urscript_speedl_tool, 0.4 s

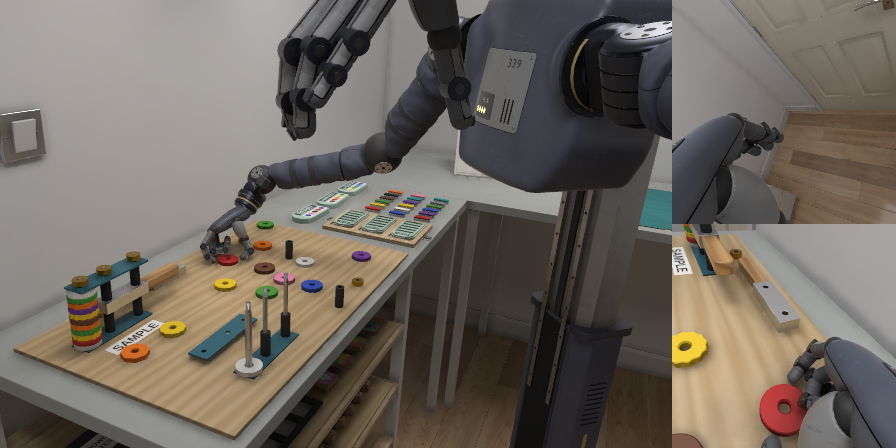R -232 561 1231, 15 88 -44, -94 0 -33, 36, tips 16 11 112, 16 82 113, 6 44 74, -10 40 66, -22 39 59. L 33 61 379, 0 100 0, 96 0 29, 96, tips 15 12 123, 21 -106 124, 4 -106 125, -13 -107 122, -28 -104 102. Camera 1423, 1 35 94, 100 -4 0

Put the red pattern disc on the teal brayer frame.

speedl(in_tool([0.000, 0.000, 0.000, 0.00, 0.00, 0.00]), a=5) # right
rq_move(174) # right
set_thumb([0.001, 0.011, -0.014]) # right
set_index([0.002, -0.012, -0.014]) # right
set_middle([0.000, 0.000, 0.000]) # right
set_ring([0.000, 0.000, 0.000]) # right
set_little([0.000, 0.000, 0.000]) # right
speedl(in_tool([0.000, 0.000, 0.000, 0.00, 0.00, 0.00]), a=5) # left
rq_move(0) # left
set_thumb([0.000, 0.000, 0.000]) # left
set_index([0.000, 0.000, 0.000]) # left
set_middle([0.000, 0.000, 0.000]) # left
set_ring([0.000, 0.000, 0.000]) # left
set_little([0.000, 0.000, 0.000]) # left
